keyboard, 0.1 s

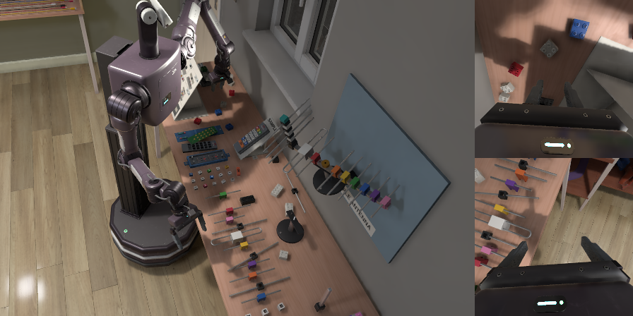R -56 1339 823, 34 88 -34, -71 0 -71, 110. L 7 1347 1784, -9 98 20, -85 4 -53, 42. Base. Camera 1448, 6 73 68, 100 -9 0

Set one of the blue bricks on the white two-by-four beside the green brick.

L> d8 f1 s23 k1 q1 l1
